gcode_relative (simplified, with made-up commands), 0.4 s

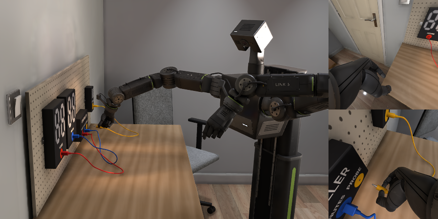R 557 -581 81, 60 19 -77, -39 -78 -50, 1, tips 15 28 90, 16 46 91, 6 38 52, -8 36 47, -19 35 43. L 419 233 281, 1 -55 -84, -87 -41 26, 13, tips 12 -21 104, 13 -57 105, 6 -36 62, -8 -34 55, -18 -32 50. Base. Camera 1065 1226 654, -42 -87 -24, -90 43 3

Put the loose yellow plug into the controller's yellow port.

T1 G91 G1 X3.2 Y-2.1 Z0.1 A0.0 B0.0 C0.0 S0.0
T1 M100 (thumb) -1.3 -6.9 4.0
T1 M100 (index) -1.8 6.8 4.3
T2 G91 G1 X-0.3 Y0.0 Z0.1 A0.0 B0.0 C0.0 S12.7
